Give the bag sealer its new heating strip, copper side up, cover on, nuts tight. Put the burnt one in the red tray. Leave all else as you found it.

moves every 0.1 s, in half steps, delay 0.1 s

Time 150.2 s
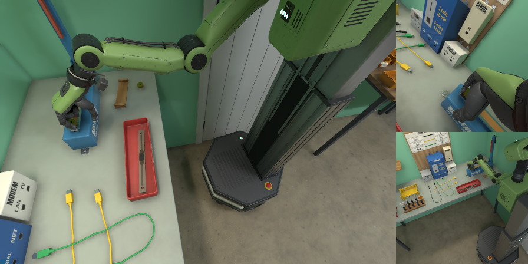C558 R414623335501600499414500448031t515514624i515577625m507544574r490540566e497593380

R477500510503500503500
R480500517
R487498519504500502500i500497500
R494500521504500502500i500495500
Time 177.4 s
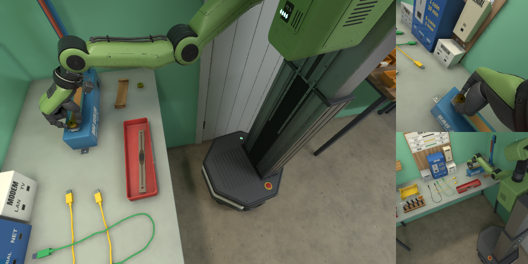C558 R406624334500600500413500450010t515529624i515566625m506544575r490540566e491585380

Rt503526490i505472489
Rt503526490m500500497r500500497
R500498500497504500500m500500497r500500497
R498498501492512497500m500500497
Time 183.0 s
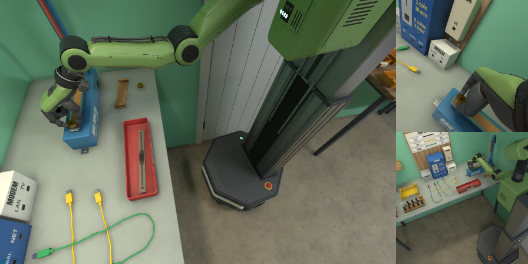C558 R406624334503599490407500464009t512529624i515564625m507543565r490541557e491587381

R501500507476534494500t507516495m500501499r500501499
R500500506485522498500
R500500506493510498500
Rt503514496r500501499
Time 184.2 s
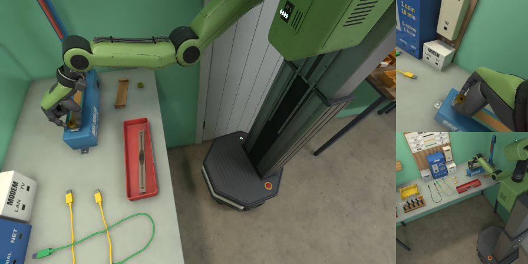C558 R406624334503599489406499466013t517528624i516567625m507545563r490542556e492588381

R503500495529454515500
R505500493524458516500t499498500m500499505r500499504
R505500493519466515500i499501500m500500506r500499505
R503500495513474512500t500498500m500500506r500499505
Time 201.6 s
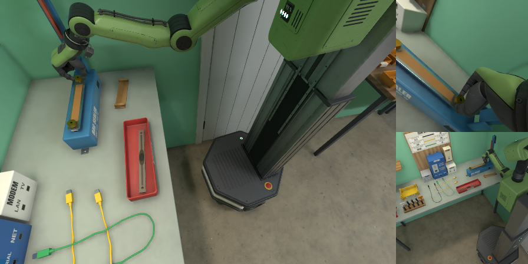C558 R394622383495599516404500472012t516527624i515563626m507545563r490543556e487590404

Rt500497500i500504500
R504500502500500500500t500493500i500509500m500500502r500499502
R506498500t500489500i500514500m500499506r500499505
R507500502t500491500r500499505
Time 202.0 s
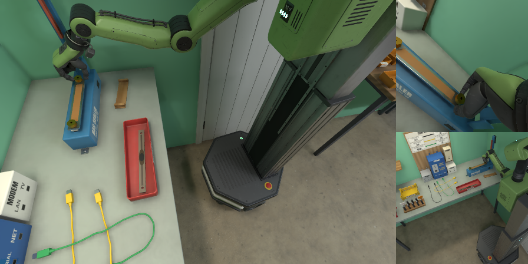C558 R395623383495599516404500472021t516521624i515570626m507545564r490543557e488591404

R507500502m499500506r500499505
R508500503m499500506r500499505
R510500502500500500500r500499504
R511500504r500499503
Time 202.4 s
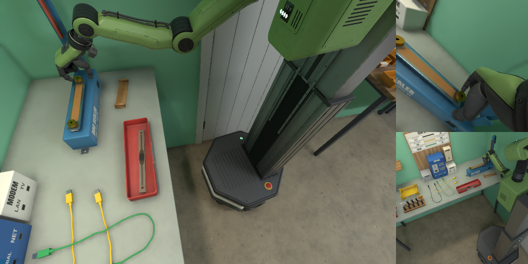C558 R396623384495599516404500473032t516514624i515579626m506544572r490541564e489593405

R509500511503500500500m500500501
R509500519504500502500
R510500520504500502500
R514500519i500496500
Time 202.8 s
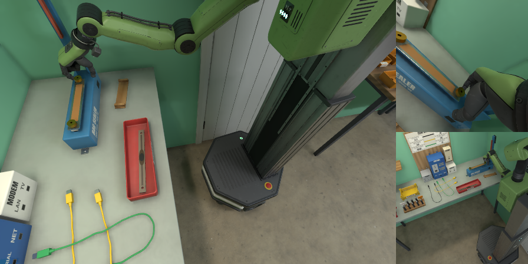C558 R398623386494598518404499472034t516514624i515583626m506544574r490540566e491595406

R518500514503500500500
R522498507i500494499
R524500497
R523500490499500498500i501493499
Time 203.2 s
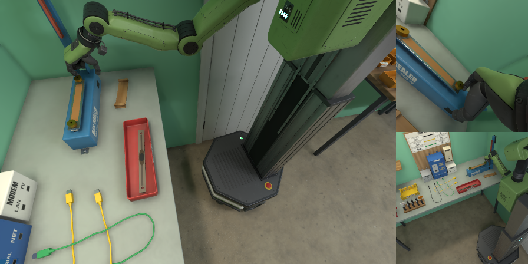C558 R402623389494598520404500473034t516514624i514582625m506544574r490540566e493598409

R520500483i502494500
R514500477496498498500
R507502472496498498500i502498501
R501502470496498498500i502501501
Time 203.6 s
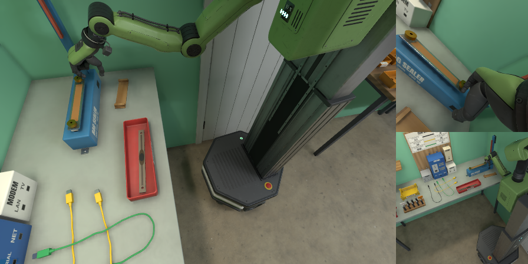C558 R405623387495598518404500473030t516514624i515574625m506544574r490540566e495600409

R493502474496500498500i501504501
R487500479496500498500i501505501
R482498486i500505500
R478500493t499500500i499507500
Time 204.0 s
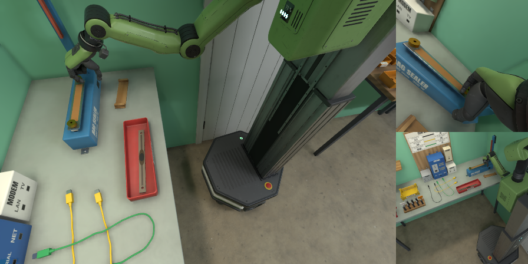C558 R404623382496599515404500472030t516514624i517574626m506544574r490540566e495599406

R476500500i498507500
R478500506i498506500
R481500514501502502500i498505500
R486500520504502502500
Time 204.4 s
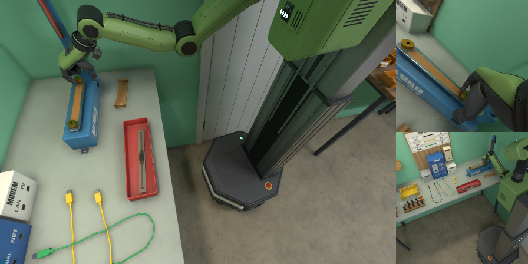C558 R399623381496599515404500472033t515514624i515581626m506544574r490540566e491595404

R493500522504500502500i499500500
R500500521504500502500i500498500
R507500520504500502500i500497500
R513500518504500502500i501497500
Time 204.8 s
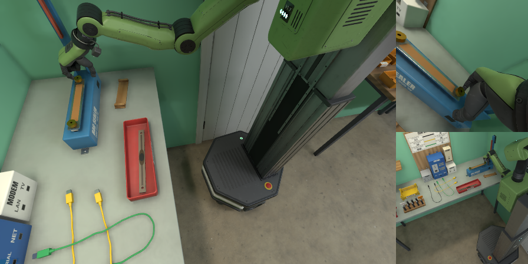C558 R398623386495598518404500473034t515514624i514583625m506544574r490540566e491595406

R519500513503500500500i501496500
R522500507i501496500
R523500499i501495500
R525500492i501493500
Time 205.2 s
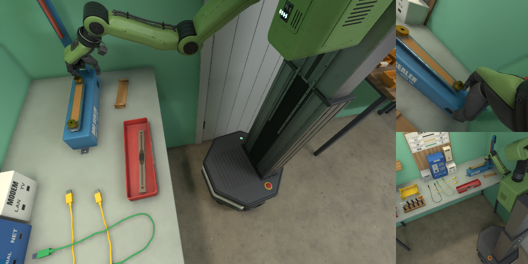C558 R402623389494598519404500473034t515514624i514583625m506544574r490540566e493598409

R522500483499500498500i502493500
R516502476496498498500i502494500
R506502471496498498500i502497500
R501502470495498497500i502501500
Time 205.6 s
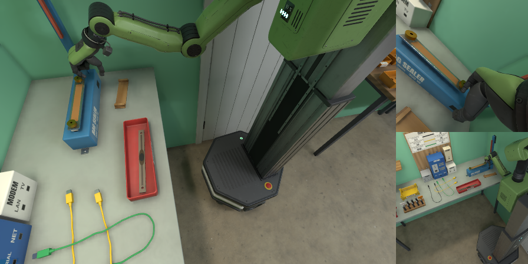C558 R406623387494598518404499473030t515514624i515574625m506544574r490540566e496600409

R493502474i501503500
R487500479496500498500i500505500
R482500486i499505500
R478500493i499507501
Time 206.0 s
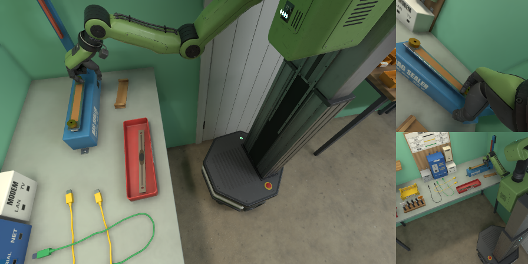C558 R404623382496599515404500472030t515514624i516574625m506544574r490540566e494599406

R476500500i499507501
R477500507
R482500516501500502500i498504500
R487500519504500502500
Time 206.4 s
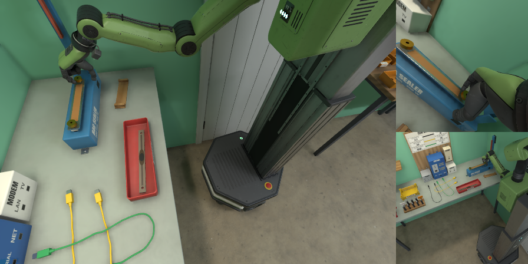C558 R399623382496599515404500472033t515514624i516581626m506544574r490540566e491595404

R494500521504500502500i499499500
R500500521504500502500i500497500
R507500520504500502500
R513500518i501496500
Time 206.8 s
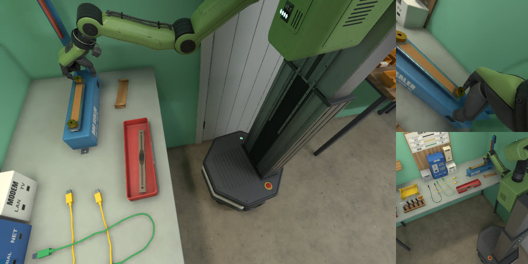C558 R398623386495598518404500472034t515514624i514583626m506544574r490540566e491595406

R519500513503500500500
R522500507i501495499
R524500500i501494499
R525500492499500498500i501493499
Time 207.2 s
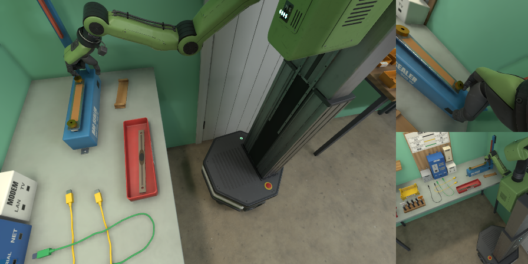C558 R402623389494598520404500473034t515514624i514583625m506544574r490540566e493598409

R521500482497500500500i502494500
R516500476496498498500i502495500
R507502472496498498500i502498501
R499502472496498498500i502501501
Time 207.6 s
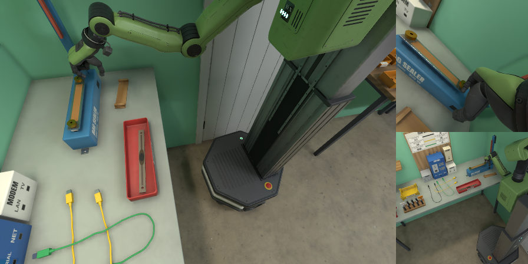C558 R406623387495598518404500473030t515514624i515574624m506544574r490540566e496600409

R493502474496500498500i501504501
R487500479496500498500i500505501
R482500486i499506501
R478500493i499506500
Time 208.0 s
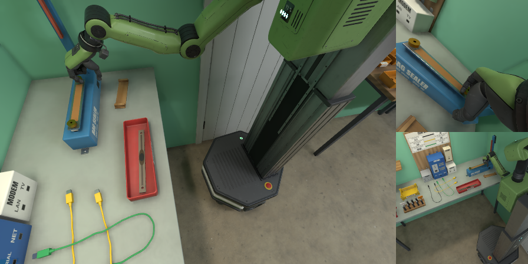C558 R404623382496599515404500472030t515514624i516576626m506544574r490540566e495599406

R477500501
R478500508i499506500
R481500514501502502500i498505500
R485500519503500500500
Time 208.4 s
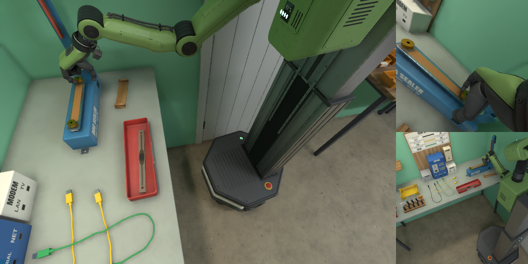C558 R400623381496599515404500472033t515514624i516581626m506544574r490540566e492595404

R493500514503500500500
Ri500498500
hold
Ri500496500
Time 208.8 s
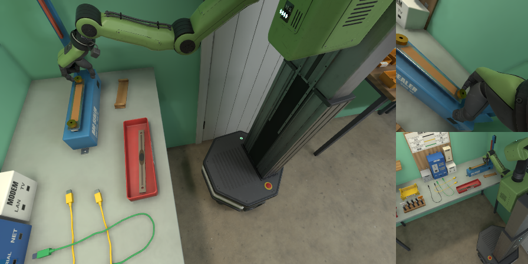C558 R398623384495599516404500473034t515514624i515583626m506544574r490540566e490594405

R500500503i500496499
R501500510501500502500i500496499
R503500516504500502500i500496499
R509500519i501496500
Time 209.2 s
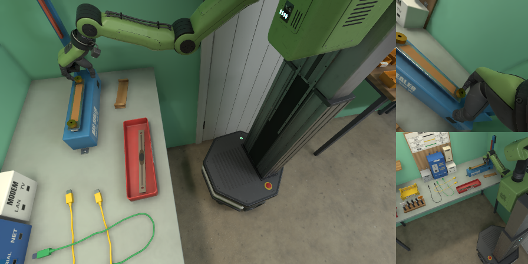C558 R398623385495598517404500473033t515514624i514581625m506544574r490540566e490594406

R514500519503500500500
R520500514503500500500i501494500
R524500509
R524500500i501493500
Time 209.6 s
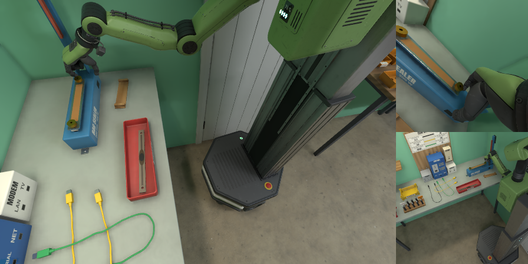C558 R401623389494598519404500473034t515514624i514582625m506544574r490540566e492597408

R523500490i502493500
R521500482497500500500i502494500
R516500476496500498500
R507502472496498498500i501500501
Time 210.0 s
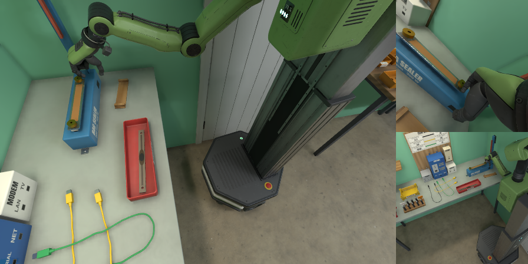C558 R405623388494598518404499473030t515514624i515574625m506544574r490540566e495600409

R500502473496498498500i501502501
R493500477496500498500i500503501
R487500482496500498500i500505500
R482500486i499506500
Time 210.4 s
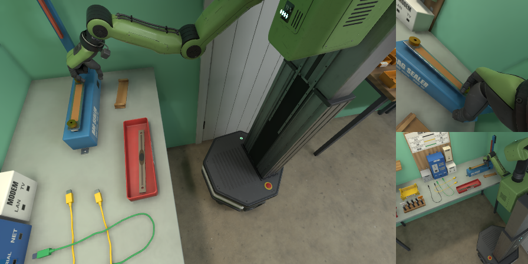C558 R405623382495599515404500473029t515514624i516574626m506544574r490540566e495600406

R479500492i499507500
R476498500i499508500
R477500507
R482500516503502500500i498506500
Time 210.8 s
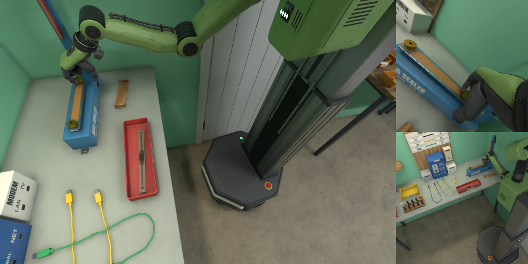C558 R401623381496599515404500472032t515514624i516579625m506544574r490540566e492596404

R487500522504500502500i498502500
R493500522504500502500i499499500
R500500521504500502500i500497500
R507500520504500502500i501497500
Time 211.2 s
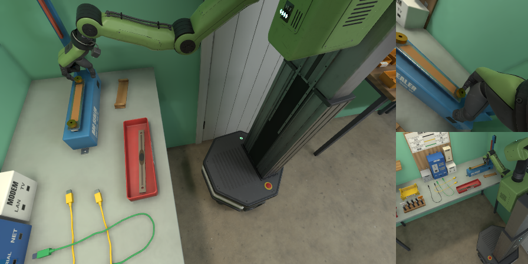C558 R398623385495598517404500473034t515514624i514583625m506544574r490540566e490594406

R513500518i501496500
R519500513503500500500i501495500
R522500507
R523502499i501494500
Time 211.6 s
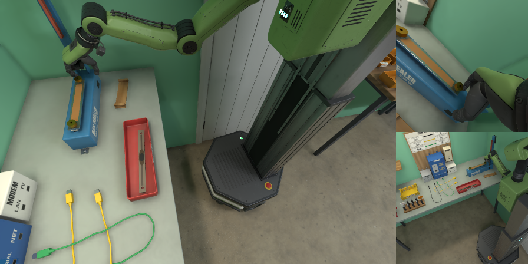C558 R401623389494598519404500473034t515514624i514583625m506544574r490540566e492597408

R523500490499500498500i501493500
R521500482i502493500
R516502476496498498500
R509502471496498498500
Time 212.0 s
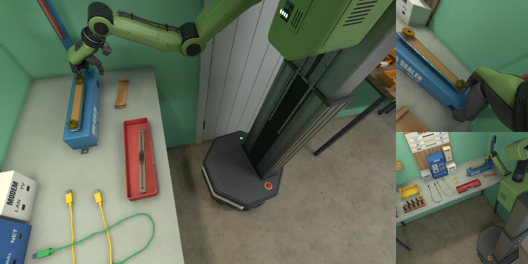C558 R405623388495598518404500473030t515514624i514575625m506544574r490540566e495600409

R501502470496500498500i501502500
R492502475496500498500i501504500
R486500481496500498500i500504500
R482500486i500506500
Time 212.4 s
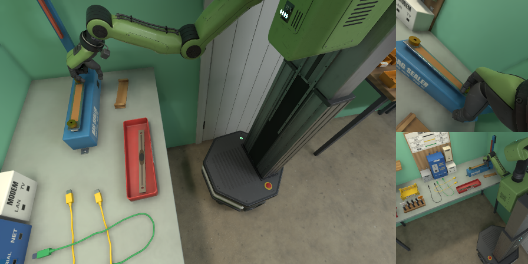C558 R405623383496599515404500473029t515514624i516573625m506544574r490540566e495599406

R479500492i499508501
R476500500i499509501
R477500507501500502500i499508500
R481500514503500500500i499506500
